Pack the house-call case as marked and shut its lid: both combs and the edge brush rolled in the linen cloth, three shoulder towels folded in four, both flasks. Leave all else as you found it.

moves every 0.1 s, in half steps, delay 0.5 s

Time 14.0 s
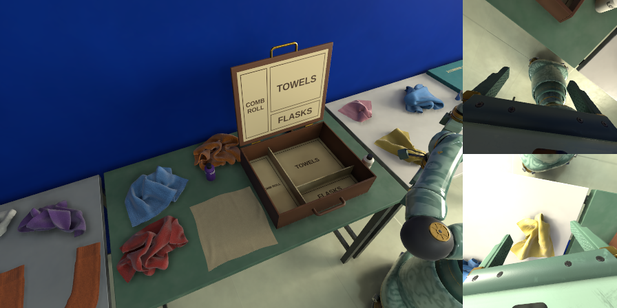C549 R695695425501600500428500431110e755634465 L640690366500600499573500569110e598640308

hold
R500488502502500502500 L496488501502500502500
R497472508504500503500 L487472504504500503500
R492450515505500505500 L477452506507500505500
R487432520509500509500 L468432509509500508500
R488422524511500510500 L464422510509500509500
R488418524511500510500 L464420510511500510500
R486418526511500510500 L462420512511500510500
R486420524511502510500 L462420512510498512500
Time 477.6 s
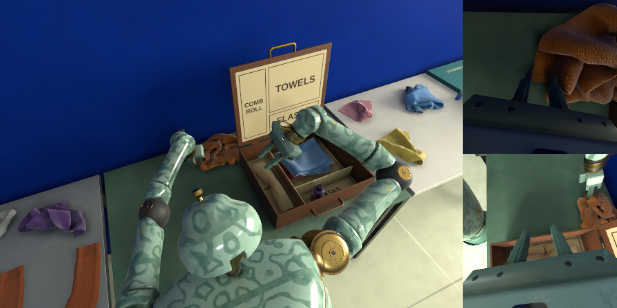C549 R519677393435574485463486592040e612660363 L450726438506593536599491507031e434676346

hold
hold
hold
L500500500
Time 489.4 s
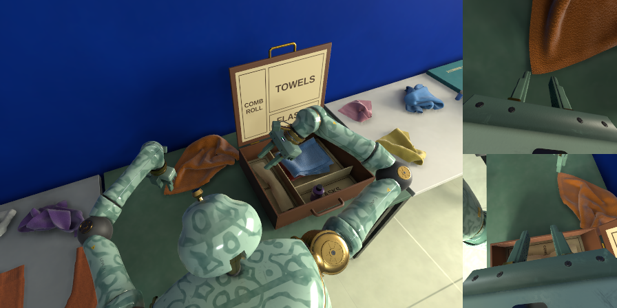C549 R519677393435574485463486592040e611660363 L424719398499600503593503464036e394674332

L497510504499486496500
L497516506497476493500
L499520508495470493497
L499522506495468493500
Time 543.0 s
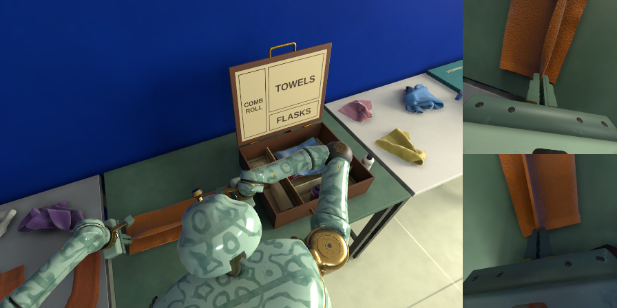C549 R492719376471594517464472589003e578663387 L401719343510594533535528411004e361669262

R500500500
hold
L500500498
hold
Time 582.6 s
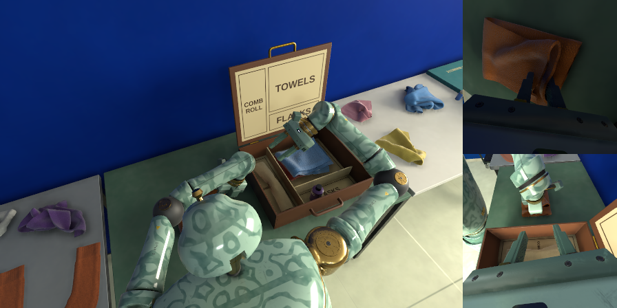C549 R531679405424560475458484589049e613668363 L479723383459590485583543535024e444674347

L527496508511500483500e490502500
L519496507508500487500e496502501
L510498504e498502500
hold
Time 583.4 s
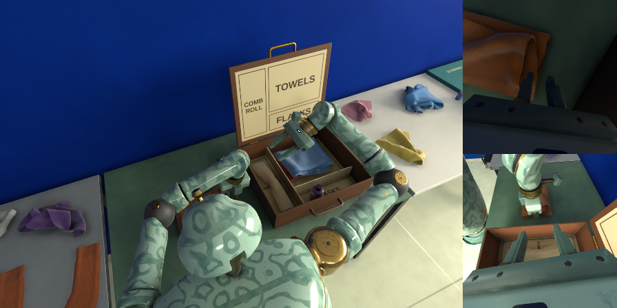C549 R531679405424560475458484589049e613668363 L489721387487599501592512538024e437677347

L502470498501500496500
L502462500503500494503
L500458500503500494500
L498458498501502494504
L493460495
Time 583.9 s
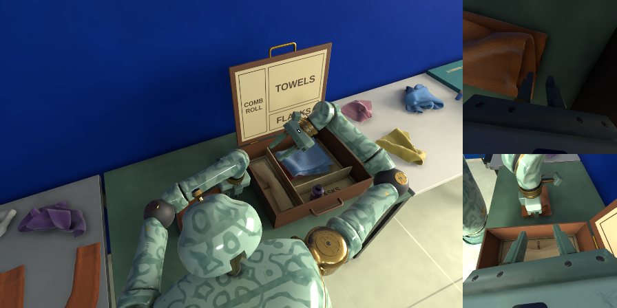C549 R531679405424560475458484589049e613668363 L490721387488599501592510538024e437677347

L483460491499500496505
L474460486
L464460484499500496505
L456462481497500495500e453480490
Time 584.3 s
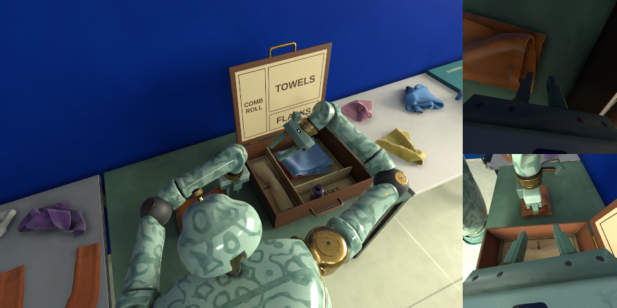C549 R531679405424560475458484589049e613668363 L490713387492600503592506538027e435672347

L449462478497500495506e445482487
L441462474e440478482
L437464474498500498500e435476477
L445470475e447480479
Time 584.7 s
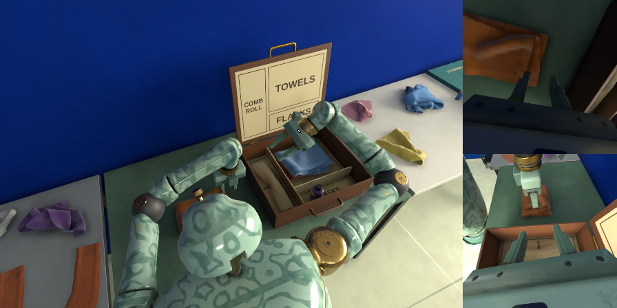C549 R531679405424560475458484589049e613668363 L487705386495600503593504538036e430666346

L458478481496500497500
L477488490
L493496495498500500503
L500500498500500502500
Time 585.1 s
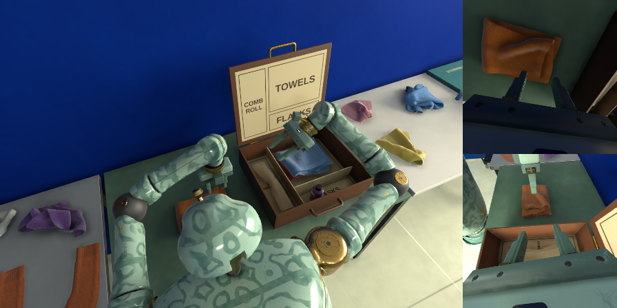C549 R531679405424560475458484589049e613668363 L476697381498600502593501537047e418662343

hold
hold
hold
R493498495497504495500 L485494492500502500500
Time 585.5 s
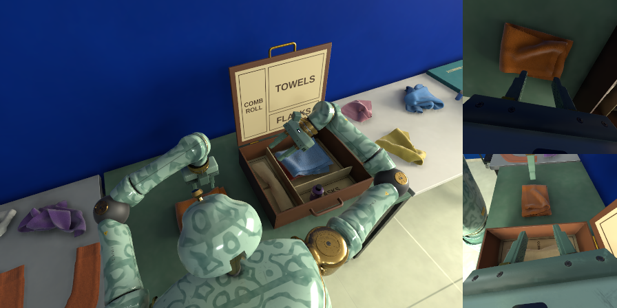C549 R531679405424560475458484589049e613668363 L467692377500600500593500537047e409659340

R485496492496510489503 L469488481502504500500e465480480
R474494486493516483500 L450482470502506500500
R468494483489520478500 L439476462502508500500
R464494482490522476500e485480516 L435476461502508502500
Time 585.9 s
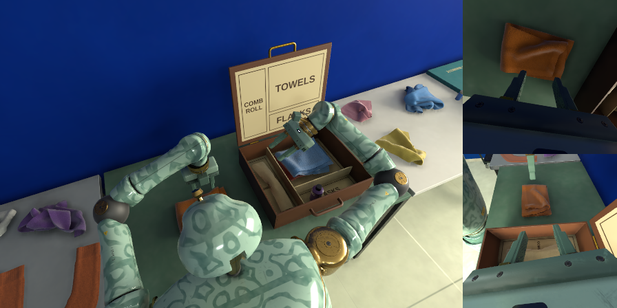C549 R531679405424560475458484589049e613668363 L467692377500600500593500537050e410658340

R464496482490522476500 L435478461502508502500
R465498480490520476500 L437478462502510502500e443476448
R465500480488520476500 L437480464502510502500e446480447
R462500482488522476500 L438482468502508502500e453486450
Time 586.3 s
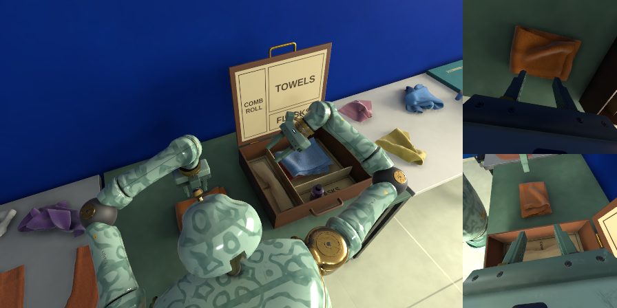C549 R527678403428566479465492593052e612668364 L459689373499600502594500534050e403655336

R462500482490522476500 L440484470500508502500e456488448
R463500480492522476500 L442488470500510502500e460490449
R463502480492524476500 L444490473502510502500e461500451
R458504483491526480500 L441492476502510502500e462496445
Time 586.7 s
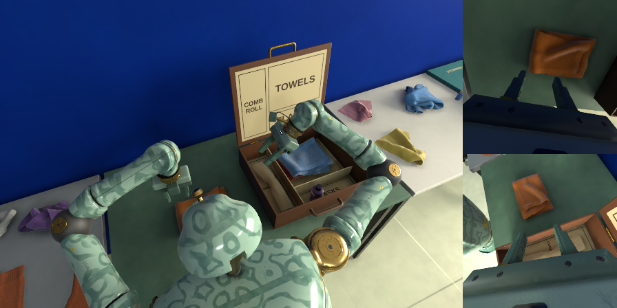C549 R519678399438577483480505598052e608664368 L446685365498600504596501528050e390652326

R458504483495528483500 L439494476500512502503e464496444
R458506481497528483500 L435494473500514502500e467498442
R456508481495528481500 L434494471500514502500e469500440
R454510481495528483500 L435494473500512502500e473502443
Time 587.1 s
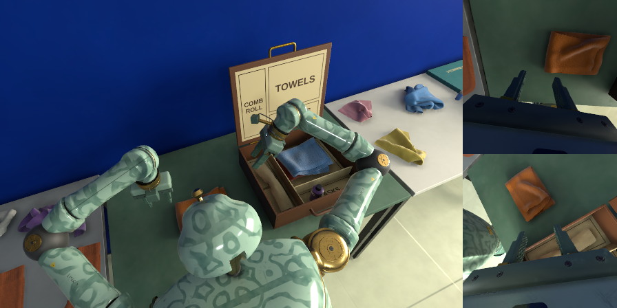C549 R511678395450586486498515599052e600659374 L433682358498600505598501521050e381649315

R454512481497530483500 L437494474502512502500e477500444
R456514481497530483500 L441494476502512502500e480504446
R456514481495528483500 L443494477500512502504
R455518479495528483500 L447498477500514502500
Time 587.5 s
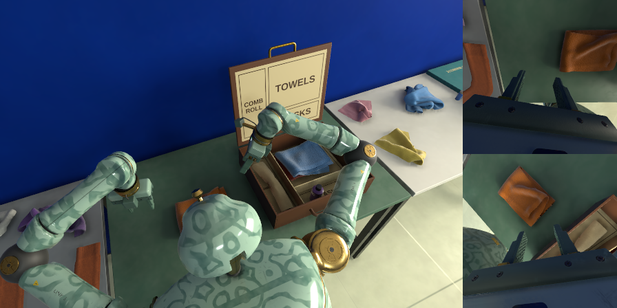C549 R502680392460591491521518596052e591655380 L419681353498600506599502512053e373649303

R454518481497528483500 L453498480500514502505
R455518479497528481500 L462496484501512504500
R455516479497530483500 L472496487502512502500
R455518479497528483500e461494506 L481498491500512502500e497494479
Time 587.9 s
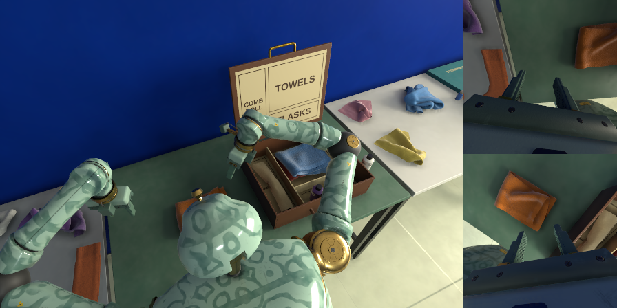C549 R492683388472596496544517588052e579649384 L406680348497600507600502502053e368650291

R455520479496526485500e427498502 L489498494500510502500e501488482
R453520478500524486500 Le499496492
R451524480504520488500
R453526480503518492500
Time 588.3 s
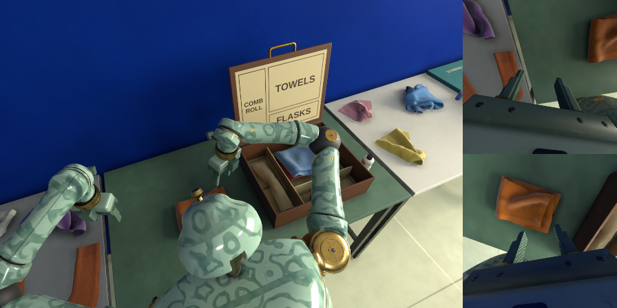C549 R482687383484599497564512576052e564645387 L397679344497600508600504492058e365652283

R453532480503518492500
R451536480503518492500
R451538480505518493500
R451540480505518493500
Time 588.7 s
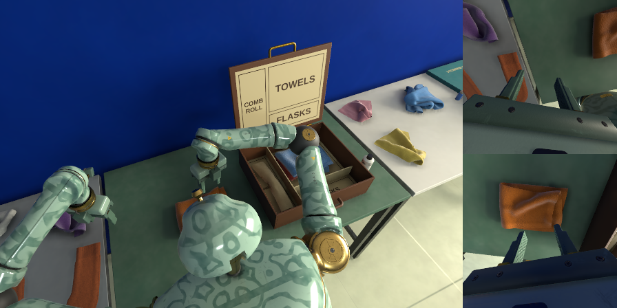C549 R472691379495600498578505562052e548644387 L394679344497600508599505487058e365652280

R451542480503518492500
R451544480503520492500
R450544482505518493500
R460536484503514494500
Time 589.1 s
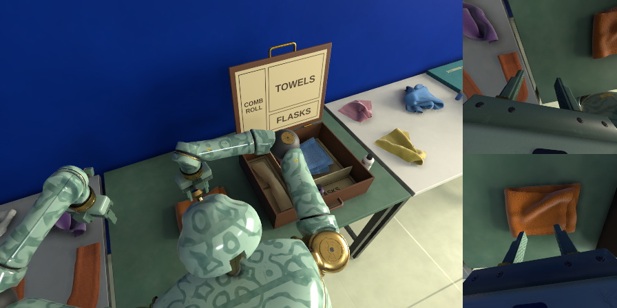C549 R461699375501600501586498551052e533646386 L394679343496600508599505487058e365652280

R472526487503510496500
R485514494502506498500
hold
hold
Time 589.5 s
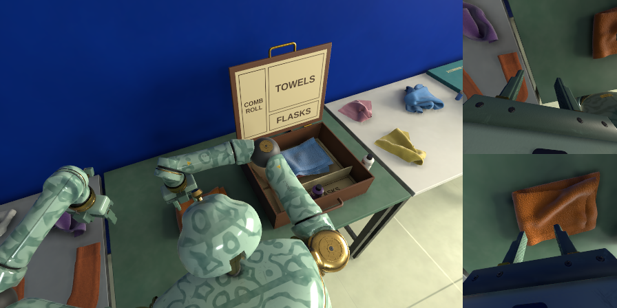C549 R450708371508600503592491538052e519650382 L394679343496600508599505487058e365652280

R502498500
hold
hold
R498508498500500498500
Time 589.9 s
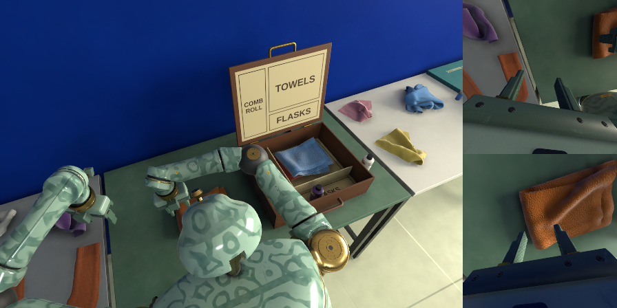C549 R445713369512599504594488532052e510653378 L394679343496600508599505487058e365652280

R496520497503500494500
R494530497504500490500
R492534499504500488500
R496534499503500492500
